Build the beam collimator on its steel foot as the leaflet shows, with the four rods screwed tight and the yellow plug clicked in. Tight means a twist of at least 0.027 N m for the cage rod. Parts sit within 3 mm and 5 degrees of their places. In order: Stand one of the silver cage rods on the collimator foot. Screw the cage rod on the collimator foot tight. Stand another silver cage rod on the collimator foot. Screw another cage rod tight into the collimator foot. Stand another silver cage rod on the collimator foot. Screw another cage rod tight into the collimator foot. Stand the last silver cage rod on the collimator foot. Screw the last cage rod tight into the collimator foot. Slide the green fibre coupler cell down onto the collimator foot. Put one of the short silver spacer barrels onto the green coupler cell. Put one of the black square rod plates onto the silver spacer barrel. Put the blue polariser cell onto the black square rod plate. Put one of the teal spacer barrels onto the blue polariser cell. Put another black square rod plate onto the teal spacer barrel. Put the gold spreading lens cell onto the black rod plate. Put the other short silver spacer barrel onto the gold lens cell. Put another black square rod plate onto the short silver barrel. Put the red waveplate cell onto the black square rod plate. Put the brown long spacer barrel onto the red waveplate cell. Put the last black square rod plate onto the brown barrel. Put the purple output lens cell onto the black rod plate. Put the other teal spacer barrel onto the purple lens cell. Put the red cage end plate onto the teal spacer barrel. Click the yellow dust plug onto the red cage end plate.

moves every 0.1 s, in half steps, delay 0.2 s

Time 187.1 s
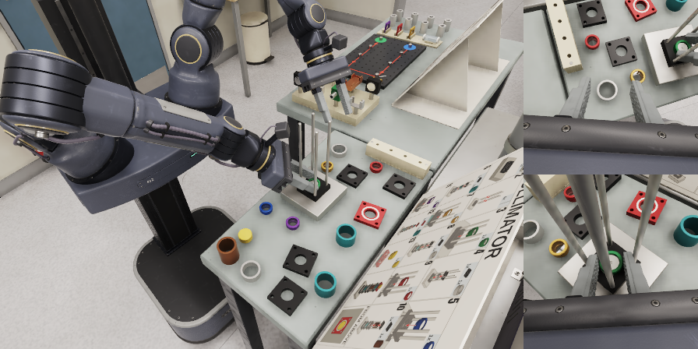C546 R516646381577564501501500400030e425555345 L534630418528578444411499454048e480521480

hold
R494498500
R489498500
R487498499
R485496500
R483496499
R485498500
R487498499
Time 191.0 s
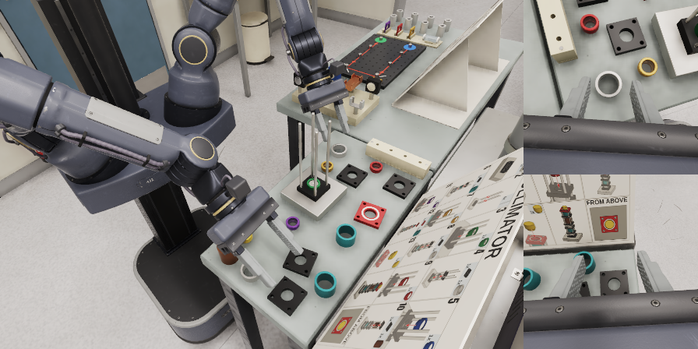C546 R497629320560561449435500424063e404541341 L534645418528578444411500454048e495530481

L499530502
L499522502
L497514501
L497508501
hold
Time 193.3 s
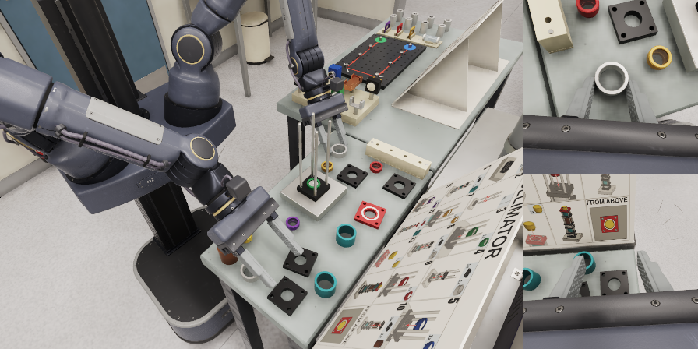C546 R498629320560561449435500424063e404541341 L534655418528578444411500454039e504535474

L496462498
L492442494498504499500
L489432491496508498500
L488430488496508498500
L485432485496510498500
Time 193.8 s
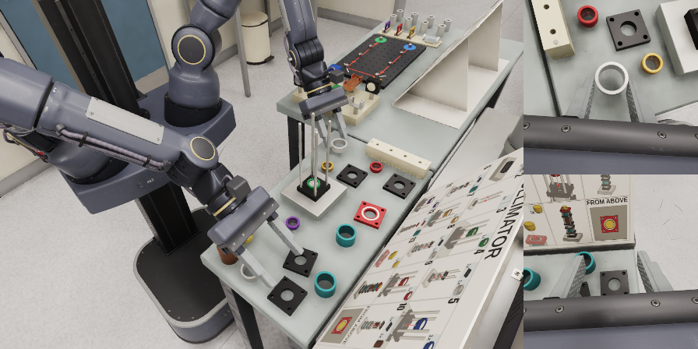C546 R498629320560561449435500424063e404541341 L534648417528578444411500455039e498531479

L480434481494512498500
L477426477494514498500
L473414476494516498500
L472406475493518497500
L473406476492518499500
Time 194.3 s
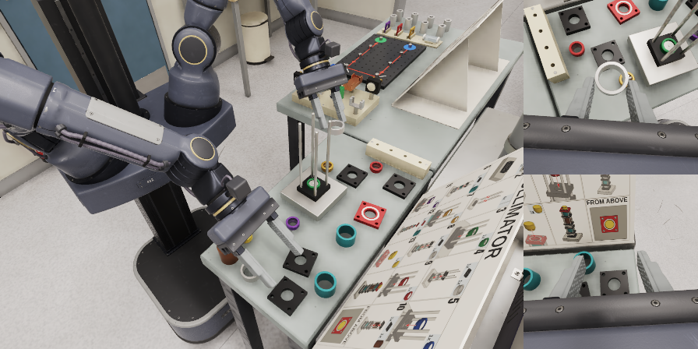C546 R498629320560561449435500424063e404541341 L530632413524575439407500463039e482522482

L473406476492518499500
L472408473492518499500
L469422470492522499500
L466446468491524501500
L468468469489522500500
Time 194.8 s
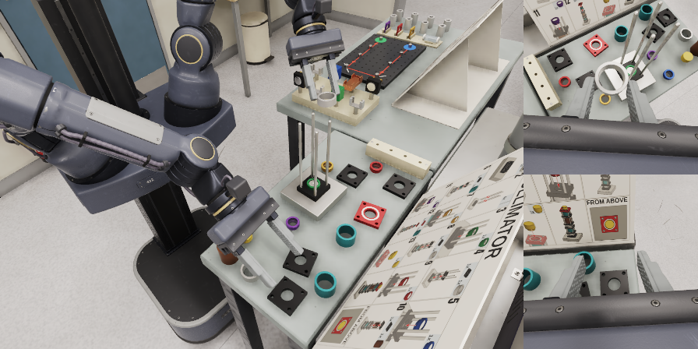C546 R498629320560561449435500424063e404541341 L523604406514570430402500480039e463517485

L472484475492518499500
L479494483494512500497
L487496490496508500500
L493498497
hold
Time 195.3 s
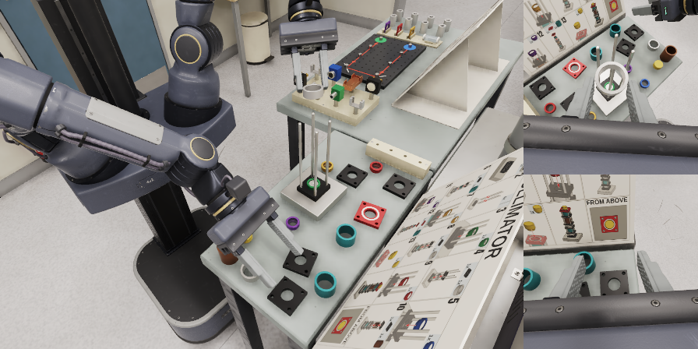C546 R498629320560561449435500424063e404541341 L515596399502565424400500498039e462517485

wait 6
L499500502
hold
hold
hold
L497500486
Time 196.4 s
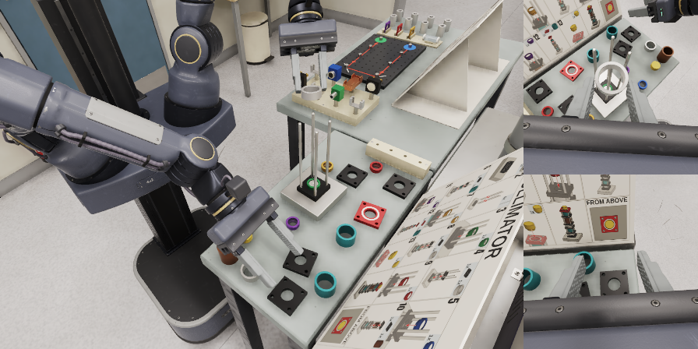C546 R498629320560561449435500424063e404541341 L515597398500564423400500499039e463517485

L497500466
L498502454
L498504447
L499508452
L499512462
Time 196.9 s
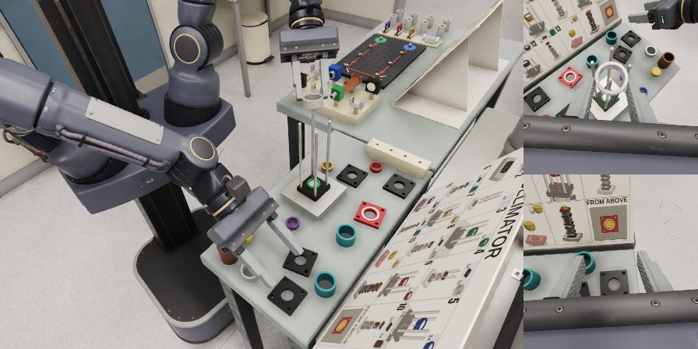C546 R498629320560561449435500424063e404541341 L515597392500564424400500499039e467518484

L498520480
L498522495
L497520501
L497512501
hold
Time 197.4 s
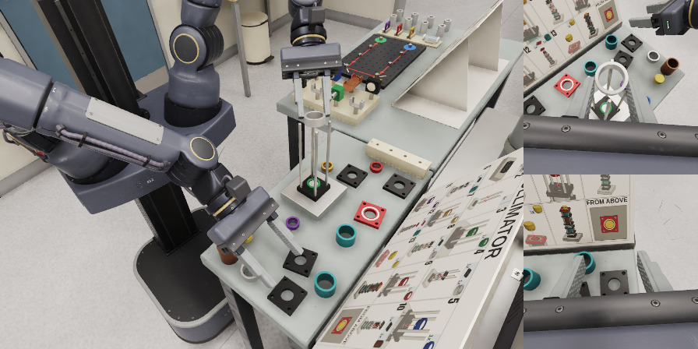C546 R498629320560561449435500424063e404541341 L515602384500564423400500499039e476520481

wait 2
L499500502
hold
L499502502
L497504501
L497508501
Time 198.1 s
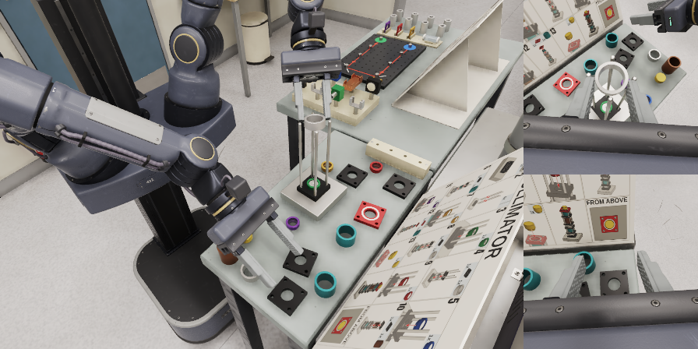C546 R498629320560561449435500424063e404541341 L515603384500564423400500499039e477520480

L497508501
L497506501
hold
hold
hold
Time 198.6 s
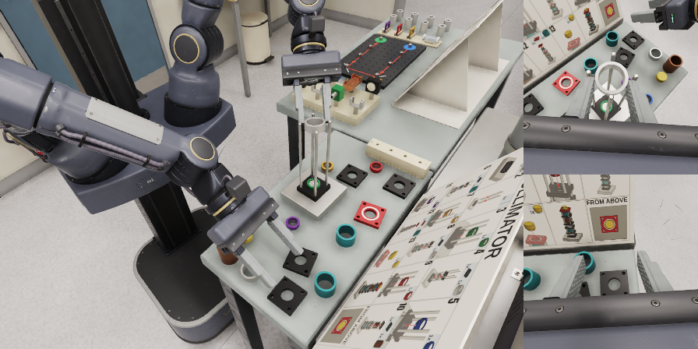C546 R498629320560561449435500424063e404541341 L515605384500564423400500499039e479521480

L497510501
L497524501
L497538501
L499548502
L498554499
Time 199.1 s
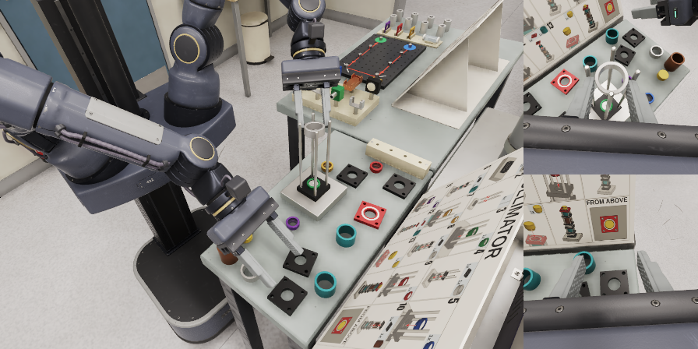C546 R497629320560561449435500424063e404541341 L515608384500564423400500499039e480521479

L497554501
L497554501
L497554501
L497554501
L497552501
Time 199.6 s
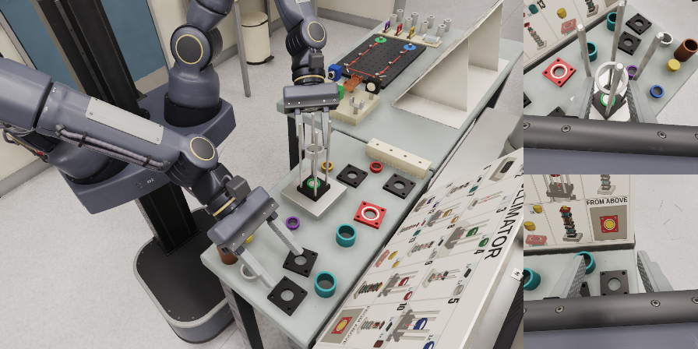C546 R498629320560561449435500424063e404541341 L515624383500564423400500499039e493527477

L497550501e564562523
L497548501e563568531
L497540501e545552517
L497530501e523526492
L497520501
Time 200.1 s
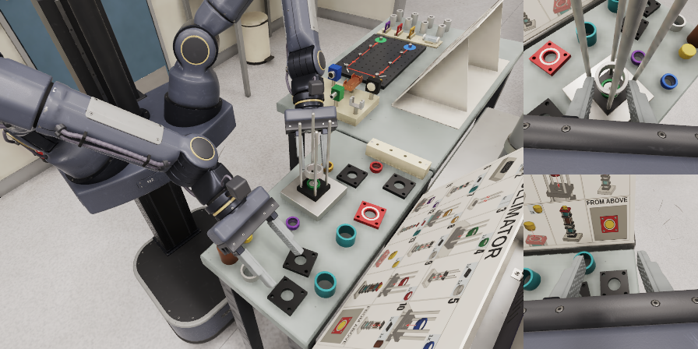C546 R498629320560561449435500424063e404541341 L515638384500564423400499499039e509541481

L498510499
L498504499
hold
hold
hold
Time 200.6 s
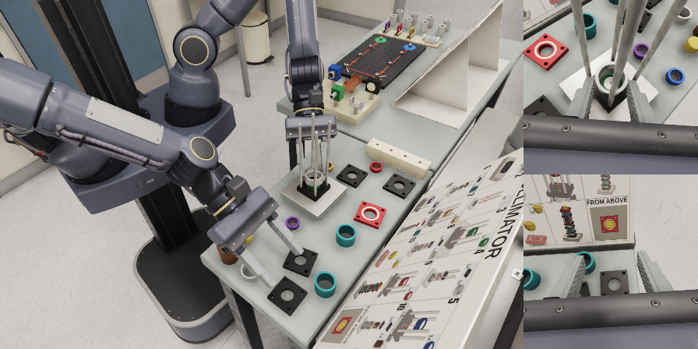C546 R498629320560561449435500424063e404541341 L515642383500564423400500499039e512545479

L497500501
L495500502
L495504502
L497506501
L498508499
L498506499
L497506501
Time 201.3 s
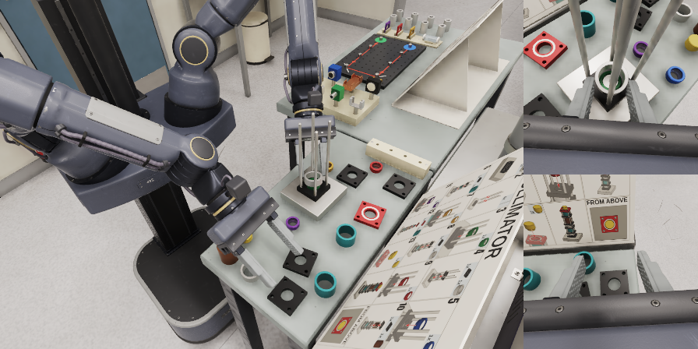C546 R498629320560561449435500424063e404541341 L515643384500564424400500499039e512545478

L497506501
L497504501
hold
hold
L497498501500500500507
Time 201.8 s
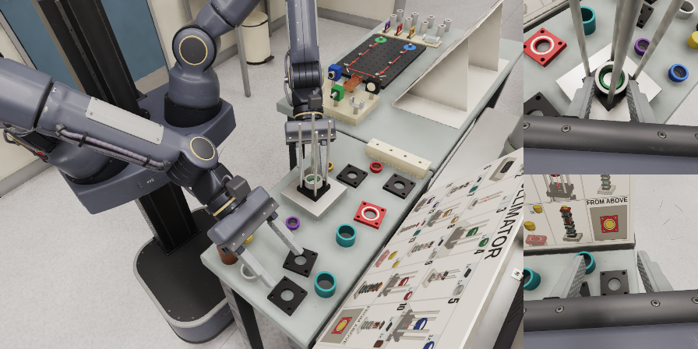C546 R498629320560561449435500424063e404541341 L515645384500564423400500499039e513545477

hold
hold
hold
hold
hold
hold
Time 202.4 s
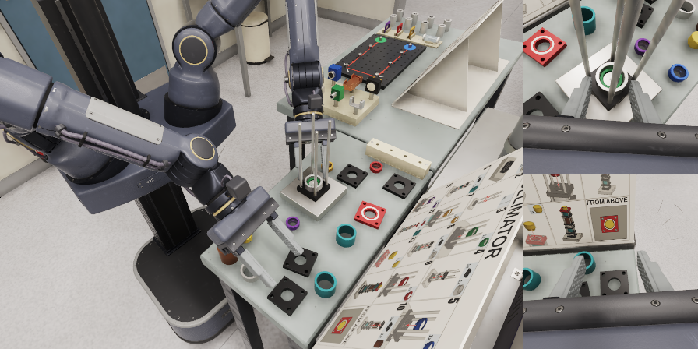C546 R498629320560561449435500424063e404541341 L515645384500564424400500499045e513545477

hold
L497498512
L497496523
L498490536
R497500501 L498482545
R497510501 L506472552
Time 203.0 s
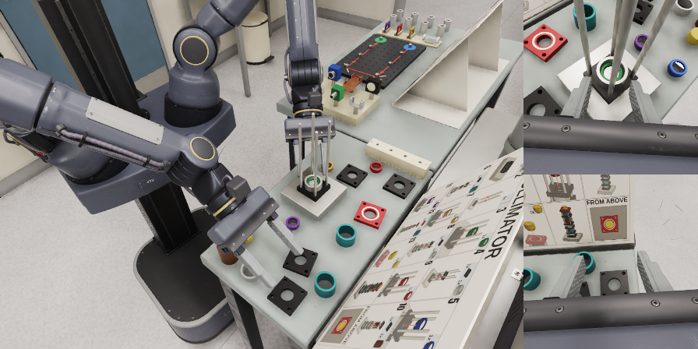C546 R498629320560561449435500424063e404541341 L515645387500564424400500499046e513545479

R497524501 L516460550498498499497
R498538499 L525454539500498500500
R497548501 L532452527
R498546499 L532456518500498500500
R497536501 L527464514500498500497
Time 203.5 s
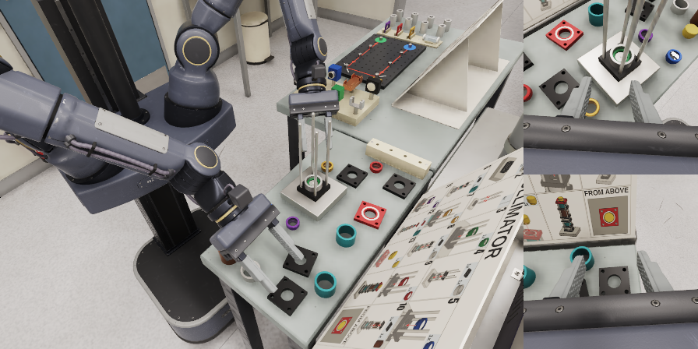C546 R498635320560561449435500424063e406545339 L520635399501564423400500498043e501535485

R497520501 L518476510500498500500
R497512501 L508486506
L503492503
hold
hold
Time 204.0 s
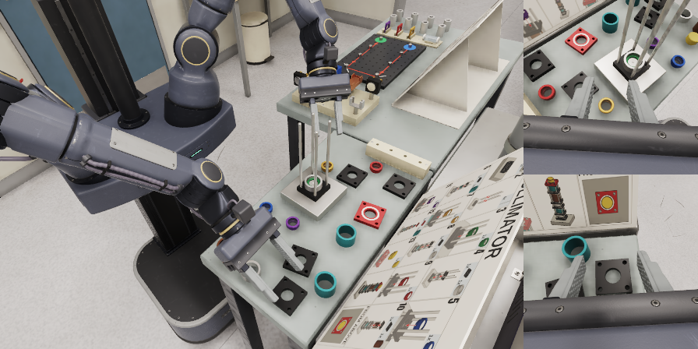C546 R498643320560561449435500424063e409551336 L526629402502564423400500497040e493529483

L497500501500500500503
R497502501
R497514501
R497528501
R497536501 L498498499501500498497
R497536501
R497530501
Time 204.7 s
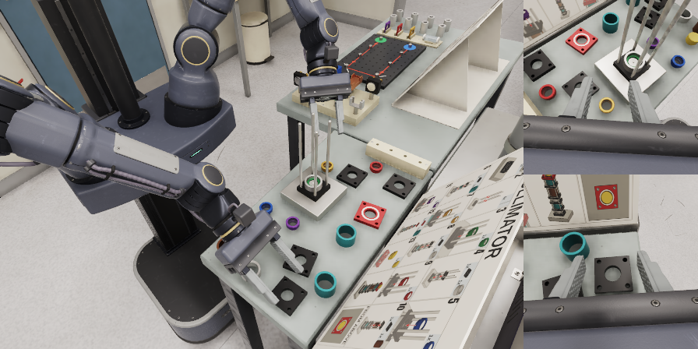C546 R498646320560562449435500424063e410553335 L526629402502564423400500497043e493529483

R497524501
R496516498
R496510498
hold
hold
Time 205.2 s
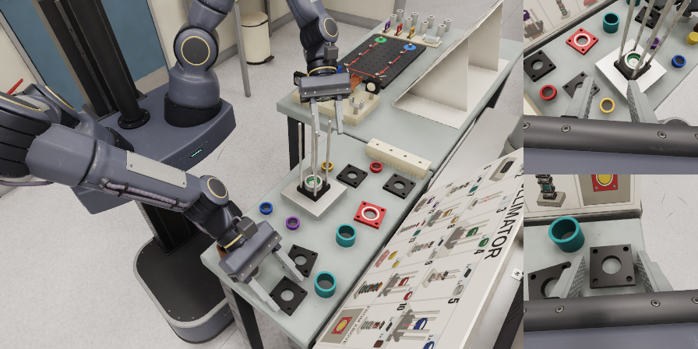C546 R498654320560561449435500424063e413560332 L526629401503565424400500497040e493529483

hold
R499498502500500500460 L497498501500500500503
R499498502500500500460
R497498501500500500460
R497498501500500500460
R497498501500500500490 L497498501500500500497
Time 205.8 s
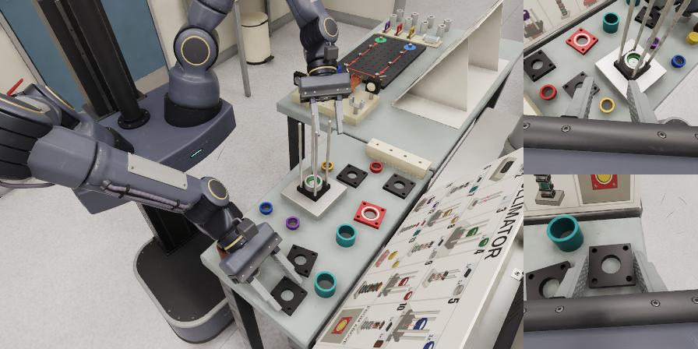C546 R498654320560562449435500424054e413560332 L526628402503565424400500497042e493529483

R497498501500500500490
R497498501500500500490
hold
L498500499500500500497
hold
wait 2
